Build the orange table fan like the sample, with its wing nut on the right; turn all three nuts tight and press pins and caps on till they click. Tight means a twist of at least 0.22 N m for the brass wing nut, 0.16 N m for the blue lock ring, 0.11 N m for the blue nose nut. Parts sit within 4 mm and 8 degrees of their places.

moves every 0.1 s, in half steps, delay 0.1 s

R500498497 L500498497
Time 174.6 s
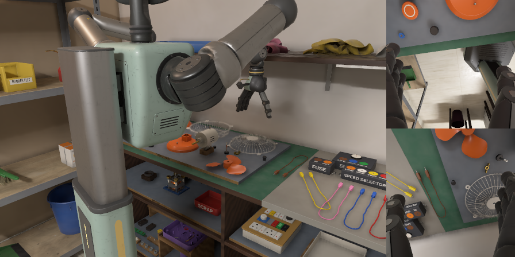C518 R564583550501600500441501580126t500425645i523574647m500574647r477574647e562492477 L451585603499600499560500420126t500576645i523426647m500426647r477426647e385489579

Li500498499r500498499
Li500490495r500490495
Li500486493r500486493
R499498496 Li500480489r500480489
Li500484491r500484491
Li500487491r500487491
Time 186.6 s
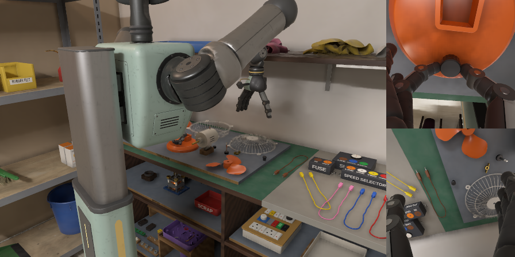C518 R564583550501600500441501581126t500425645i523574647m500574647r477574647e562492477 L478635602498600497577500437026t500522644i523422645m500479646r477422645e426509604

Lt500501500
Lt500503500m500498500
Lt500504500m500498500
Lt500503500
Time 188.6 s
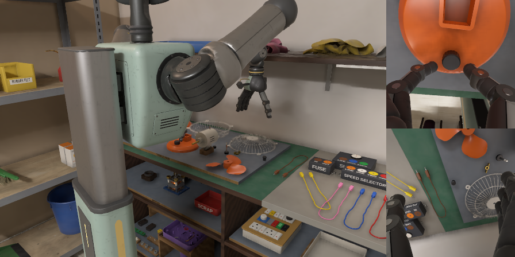C518 R564583550501600500441501581126t500425645i523574647m500574647r477574647e562492477 L478630603499600499577501437035t500527645i523398629m500474647r477398629e423507604

Lt500495500m500505500
Lt500495500m500505500
Lt500495500m500505500
Lt500495500m500506500
Lt500495500m500505500
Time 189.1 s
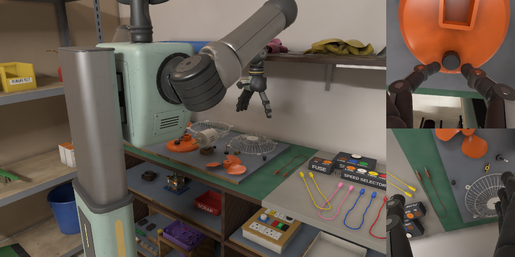C518 R564583550501600500441501580126t500425645i523574647m500574647r477574647e562492477 L478630603499600499577501437025t500522645i523398629m500479647r477398629e423507604

Lt500495500m500506500
Lt500495500m500506500
Lt500495500m500506500
Lt500495500m500505500
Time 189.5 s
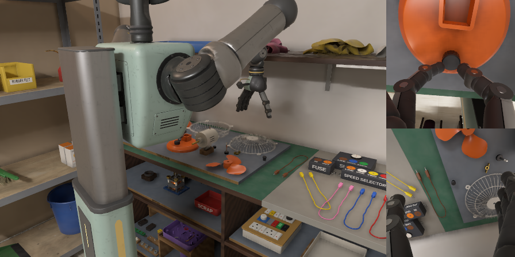C518 R564583550501600500441501581126t500425645i523574647m500574647r477574647e562492477 L478630603499600499577501437014t500517645i523398629m500486647r477398629e423507604

Lt500495500
Lt500495498i500501501m500508497r500501501
Lt500499500i500499500m500501500r500499500
Lt500499500
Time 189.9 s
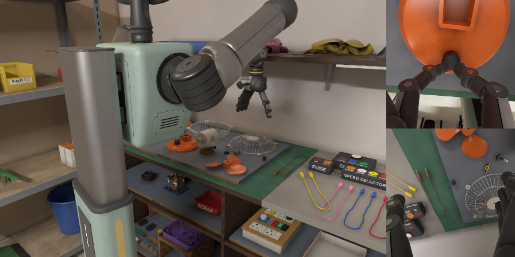C518 R564583550501600500441501581126t500425645i523574647m500574647r477574647e562492477 L478630603499600499577501437002t500512644i523398629m500492646r477398629e423507604

hold
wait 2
L500500497
L500504497
L499510499
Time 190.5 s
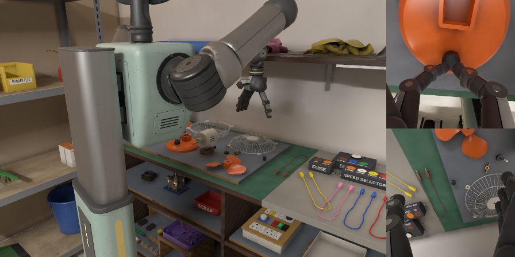C518 R564583550501600500441501581126t500425645i523574647m500574647r477574647e562492477 L478630603499600499577501437003t500512645i523398630m500491647r477398630e423507604

L499516499
L499520499
L497526497t500499500
L499528499t500496498i500500499m500506498r500500499
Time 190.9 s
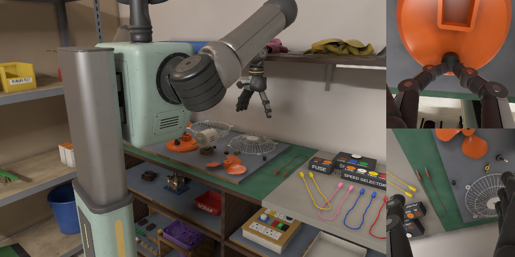C518 R564583549501600500441500581126t500425645i523574647m500574647r477574647e562492477 L478632603499600500577501437005t500512645i523398630m500490645r477398630e425507604

L497530500t500495498i500501501m500508498r500501501
L496530498i500502502r500502502
hold
Li500501501m500504500r500501501
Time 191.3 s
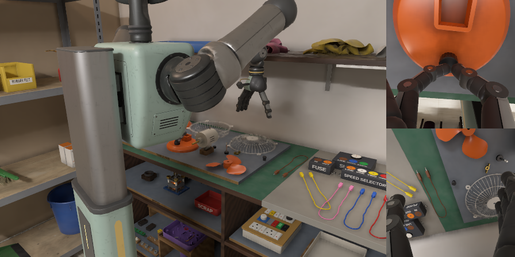C518 R564583549501600500441500581126t500425645i523574647m500574647r477574647e562492477 L479632602499600500577500436000t500510643i523400632m500493643r477400632e425508604

hold
hold
L491520502
L491512502
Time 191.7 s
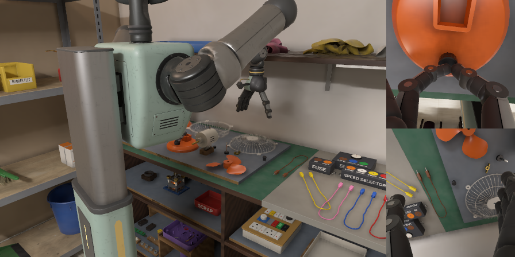C518 R564583549501600500441500581126t500425645i523574647m500574647r477574647e562492477 L479632602500600499577500436000t500510643i523401633m500494643r477401633e425508604

L493498501
L493484501e490498498
L494476500
L497476494m500503499
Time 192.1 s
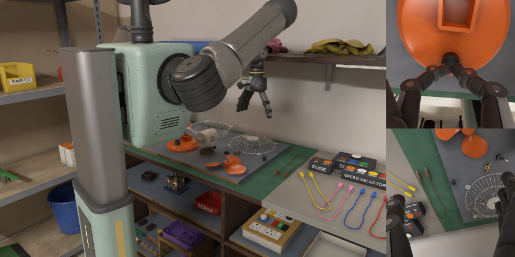C518 R564583550501600500441501580126t500425645i523574647m500574647r477574647e562492477 L478630603499600499577500437000t500510643i523401633m500495644r477401633e422507604

Lt500496499i500501501m500505498r500501501
Lt500502501i500496496m500496502r500496496
L500498500
L500498500m500496502
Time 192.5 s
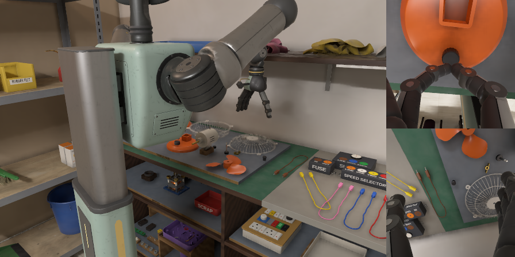C518 R564583550501600500441501581126t500425645i523574647m500574647r477574647e562492477 L478628603499600500577501437000t500510644i523401632m500493646r477401632e422506603

Lt500501501i500497498r500497498
hold
Li500496496r500496496
L500496497i500498498r500498498
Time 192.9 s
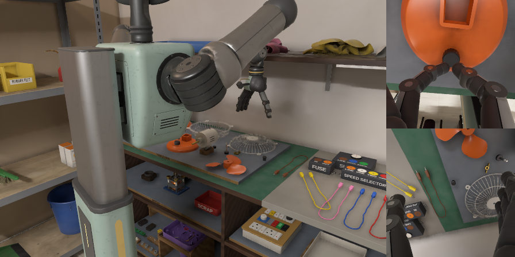C518 R564583550501600500441501580126t500425645i523574647m500574647r477574647e562492477 L478628603499600499577501437003t500511645i523399631m500491646r477399631e422506603

L500488497
L499480496
L499474496
L499474499
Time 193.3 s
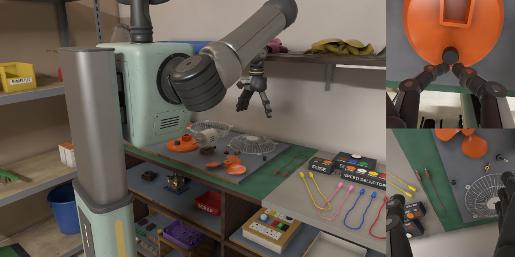C518 R564583550501600500441501581126t500425645i523574647m500574647r477574647e562492477 L478625603499600500577501437003t500511645i523397629m500491646r477397629e420505602

L499482499
hold
hold
hold
L500498497
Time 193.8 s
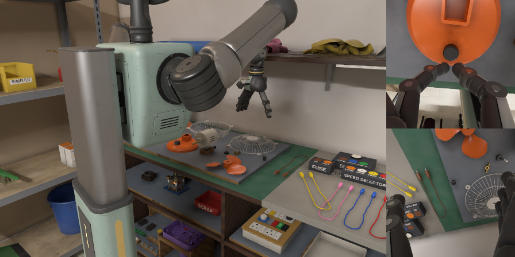C518 R564583550501600500441501581126t500425645i523574647m500574647r477574647e562492477 L478623603499600499577501437003t500511645i523397629m500491646r477397629e420504602

Rt500503500i500497500m500497500r500497500
Rt500506500i500494500m500494500r500494500
Rt500509500i500491500m500491500r500491500
Rt500511500i500490500m500490500r500490500
Rt500510500i500489500m500489500r500489500
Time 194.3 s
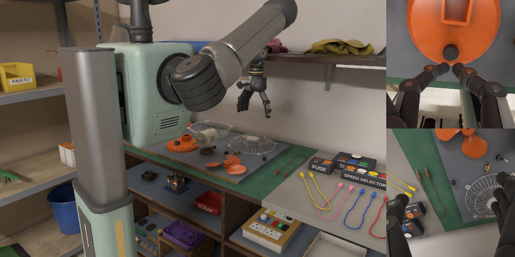C518 R564583550501600500441501580117t500432645i523566647m500566647r477566647e562492477 L478623603499600500577501437003t500511645i523397629m500491646r477397629e420504602

Rt500508500i500489500m500489500r500489500
Rt500506499i500489499m500489499r500489499
Rt500506499i500489499m500489499r500489499
Rt500506500i500489500m500489500r500489500
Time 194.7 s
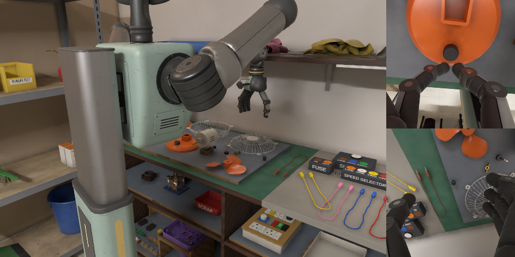C518 R564583550501600500441501581094t500441645i523553647m500553647r477553647e562492477 L478623603499600500577501437003t500511645i523397629m500491646r477397629e420504602

Rt500507499i500489500m500489500r500489500
Rt500508499i500489500m500489500r500489500
Rt500510500i500489500m500489500r500489500
Rt500510500i500495500m500495500r500495500
